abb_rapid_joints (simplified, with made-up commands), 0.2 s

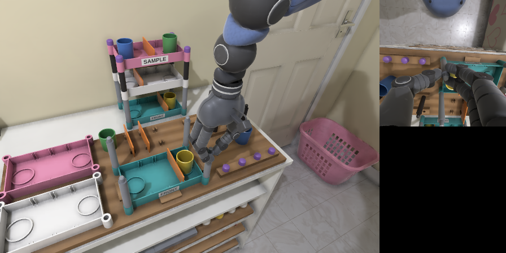R joints 126 46 -123 131 -68 14 102, 590 -234 151, 2 3 -100, 36 93 3, 3, tips 0 -13 174, 15 13 176, -15 13 177. Torso joints 600. Base. Camera 383 116 577, 48 -58 -66, -74 -67 6
MoveAbsJ [126.0,45.9,-123.2,130.6,-68.3,13.6,101.8], v10, fine, tool0;
g_MoveTo 3.1;
Set_thumb [0.0,-12.5,174.4];
Set_index [15.2,13.2,176.4];
Set_middle [-15.2,12.9,176.8];
Set_torso [599.6];
Set_base [0.0,0.0,0.0];

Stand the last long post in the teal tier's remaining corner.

MoveAbsJ [126.0,45.8,-123.2,130.5,-68.2,13.6,101.8], v10, fine, tool0;
g_MoveTo 0.0;
Set_thumb [0.0,-13.7,174.4];
Set_index [15.2,14.3,176.4];
Set_middle [-15.2,13.9,176.9];
